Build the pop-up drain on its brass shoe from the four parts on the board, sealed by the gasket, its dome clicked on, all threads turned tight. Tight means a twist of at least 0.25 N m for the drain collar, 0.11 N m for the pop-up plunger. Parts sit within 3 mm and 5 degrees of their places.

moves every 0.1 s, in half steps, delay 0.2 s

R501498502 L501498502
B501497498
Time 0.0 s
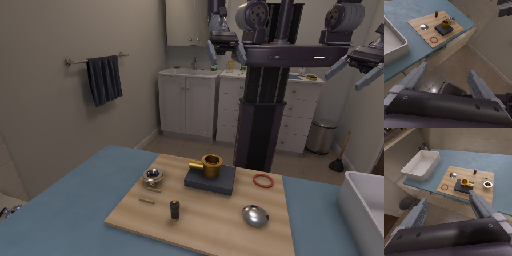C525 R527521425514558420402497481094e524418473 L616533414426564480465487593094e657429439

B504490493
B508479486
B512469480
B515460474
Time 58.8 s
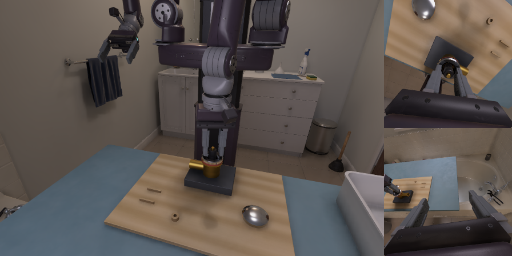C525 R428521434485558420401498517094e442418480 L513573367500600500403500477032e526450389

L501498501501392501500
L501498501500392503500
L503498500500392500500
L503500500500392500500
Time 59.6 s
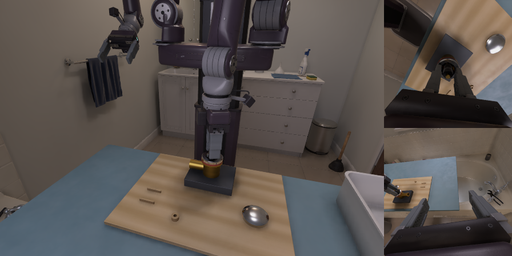C525 R428521434485558420401498517094e442418480 L513573367500600500531500405032e526450389

L503498503500392500500
L501500501500392500500
L501500501501392501500
L501498501501392501500
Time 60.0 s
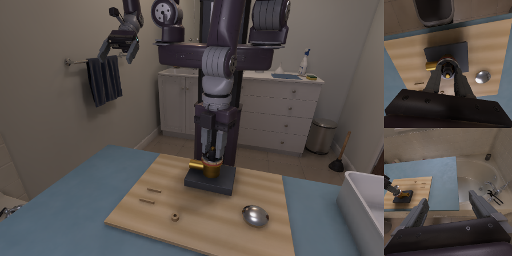C525 R428521434485558420401498517094e442418480 L513573367500600500591500459032e526450389

L501498501500390500500
L501498501500392500500
L503498503499392501500
L503498500499390501500
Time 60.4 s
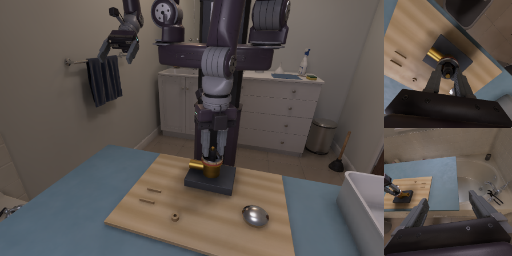C525 R428521434485558420401498517094e442418480 L513573367500600500592499539032e526450389

L503500500500390500500
L501500501501390501500
L501498501501392501500
L501498501500392500500
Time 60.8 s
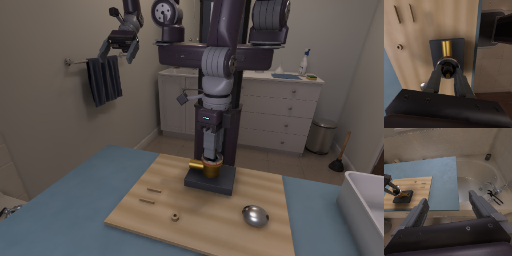C525 R428521434485558420401498517094e442418480 L513573367500600500533500594032e526451389

L503498503500390500500
L503498503500390500500
L501498501500398500500
L501500501500436500500
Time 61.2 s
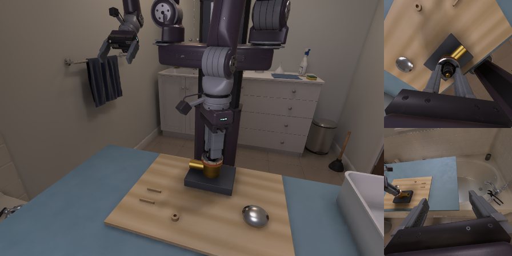C525 R428521434485558420401498517094e442418480 L513573367500600500462500592032e526450389

L501500501499478501482
hold
L503498500500510500500
L503498500500548500500
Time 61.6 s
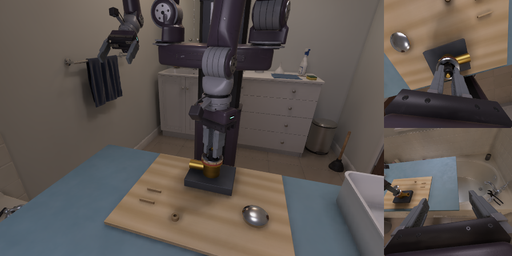C525 R428521434485558420401498517094e442418480 L513573367500600500430500571021e526450389

L503498500499588499500
L501498501499606499504
L501498501500608500500
L501498501500610500500
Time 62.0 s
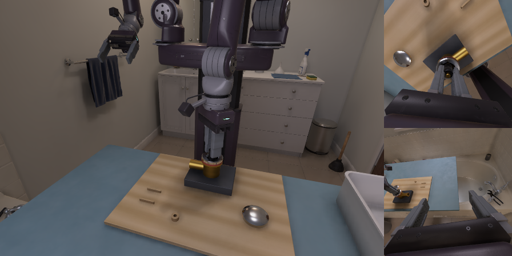C525 R428521434485558420401498517094e442418480 L513573367500600500478500597021e526451389

L501498501499610499500
L501498501500608500500
L503498503500608500500
L503498503500608500500
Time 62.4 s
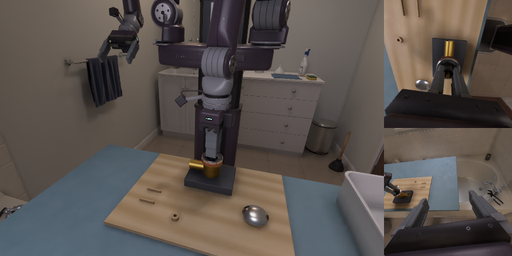C525 R428521434485558420401498517094e442418480 L513573367500600500557500582021e526451389

L503498503500610500500
L503498503500610500500
L503498503499610499500
L503498503499610499500
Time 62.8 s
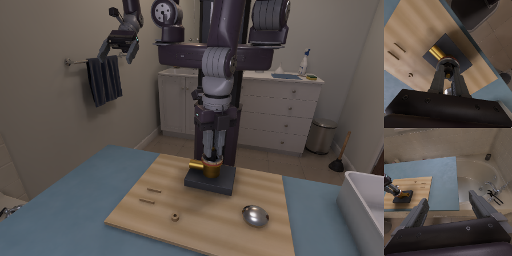C525 R428521433485558420401498517094e442418480 L513573367500600500597500524021e526451389

L503498503500610500500
L503498503500610500500
L503498503499608499500
L503498503499608499500
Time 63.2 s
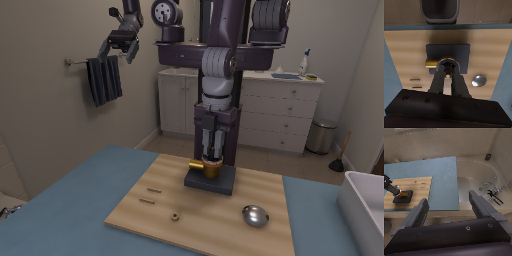C525 R428521433485558420401498517094e442418480 L512573367500600500583500444021e526451389

L504498501500610500500
L504498501500610500500
L504498501499610499500
L504498501499610499500
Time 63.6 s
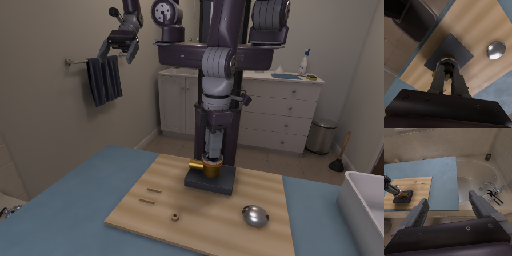C525 R428521434485558420401498517094e442418480 L512573367500600501515501401021e527451389

L504498501499610499500
L504498501497610500500
L504498501497610500500
L504498501499608499500
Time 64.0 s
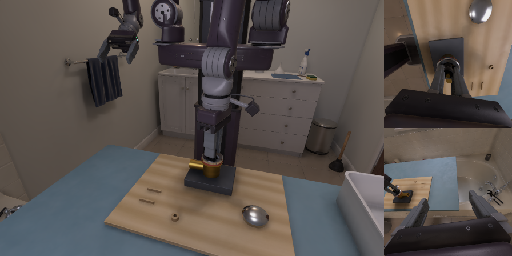C525 R428521434485558420401498517094e442418480 L512573367500600500429500429021e527451389

L504498501499610499500
L504498501500610500500
L503498500500602500500
L503498500500562500500
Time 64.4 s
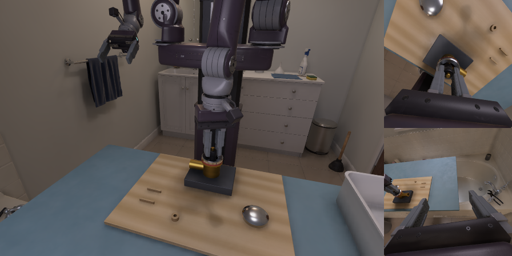C525 R428521434485558420401498517094e442418480 L513573367500600501400500504021e527451389

L503498500499522501500
hold
hold
L503498500500498500511
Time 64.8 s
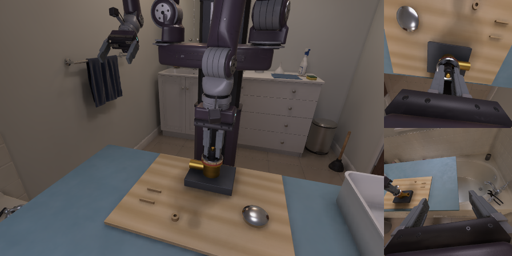C525 R428521434485558420401498517094e442418480 L513573367500600500405500532021e527451389

L503498500500488500500
L504498501500452500500
L503498503500412500500
L501498501500394500500
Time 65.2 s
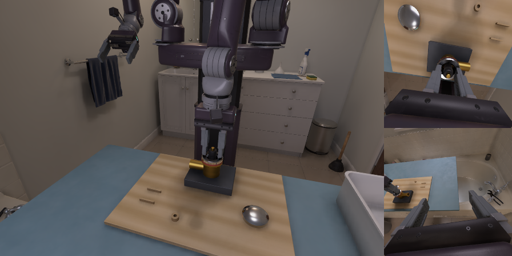C525 R428521434485558420401498517094e442418480 L513573367500600501403500524032e527451389

L501500501500392500500
L501500501500392500500
L501498501500390500500
L501498501500390500500
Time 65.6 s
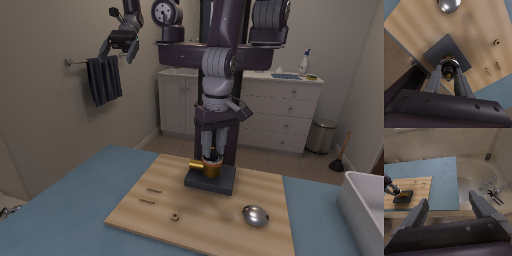C525 R428521434485558420401498517094e442418480 L513573367500600500420500439032e527451389

L501498501500390500500
L501498501500392500500
L501498501501392501500
L501500501500392503500
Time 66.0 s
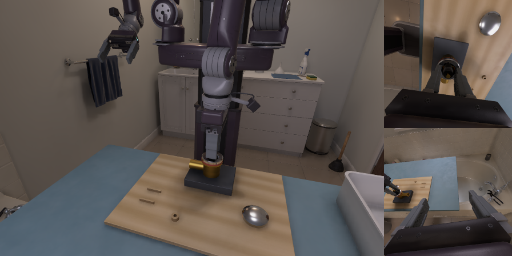C525 R428521434485558420401498517094e442418480 L513573367500600500491500400032e526451389

L503500500500392500500
L503498500500390500500
L501498501500390500500
L503498503501390501500
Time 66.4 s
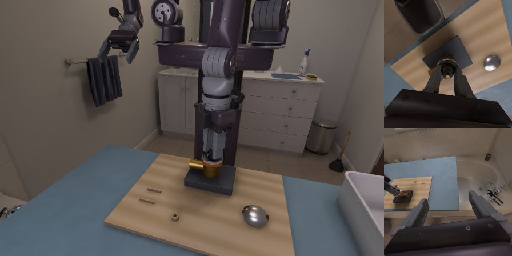C525 R428521434485558420401498517094e442418480 L513573367500600500567500426032e527451389

L501498501501392501500
L501498501500392500500
L501500501500392500500
L501500501499390501500
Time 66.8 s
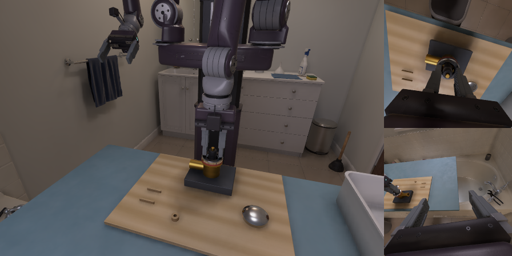C525 R428521434485558420401498517094e442418480 L513573367500600500600500499032e527451389

L501498501499392501500
L501498501501392501500
L501498501501390501500
L503498500500390500500
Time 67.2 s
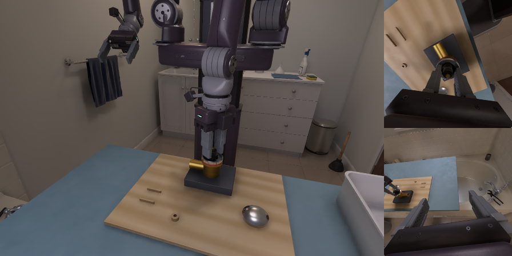C525 R428521434485558420401498517094e442418480 L513573367500600500568500573032e527451389

L501498501500392500500
L501500501500390500500
L503500503500392500500
L503498503499392501500
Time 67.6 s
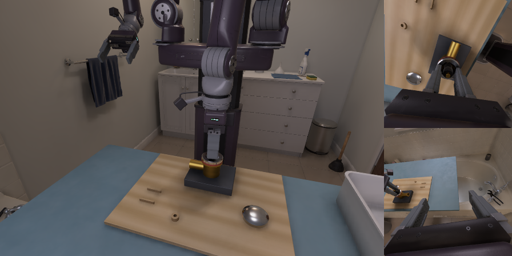C525 R428521434485558420401498517094e442418480 L513573367501600500491500600032e526451389

L501498501499398501500
L501498501500436500500
L503498500500476500482
hold
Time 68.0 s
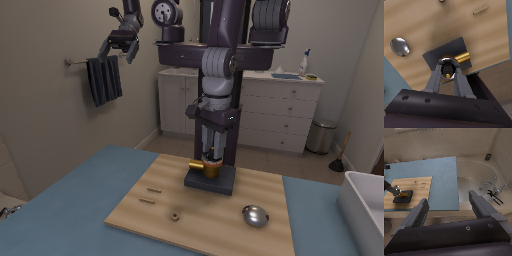C525 R428521434485558420401498517094e442418480 L513573367500600500432500574032e527451389

L501498501500510500500
L501498501500548500500
Re501500499 L501500501500588500500e495498493
L501498501500606500500
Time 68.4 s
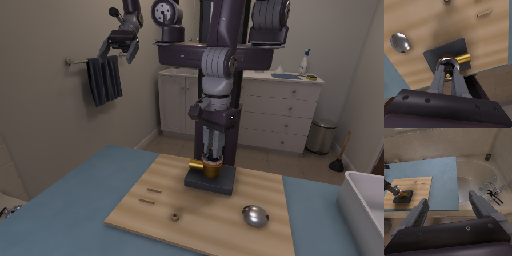C525 R428521434485558420401498517094e442418480 L513573367500600500440500580021e527451389

L501498501500610500504
L501498501500610500500
L501500501500610500500
L501500501500608500500
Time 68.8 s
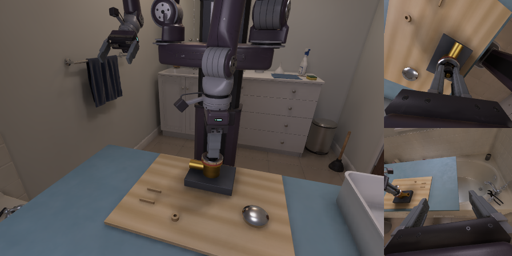C525 R428521433485558420401498517094e442418480 L513573367500600500518500598021e526450388

L501500501499608499500
L503500503499610499500
L503498503500610500500
L503498503500608500500
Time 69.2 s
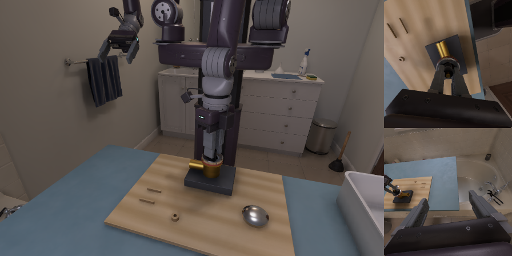C525 R428521434485558420401498517094e442418480 L513573367500600500585500553021e526451389

L503500503500608500500
L503500503500610500500
L503500503499610499500
L503500503499610499500
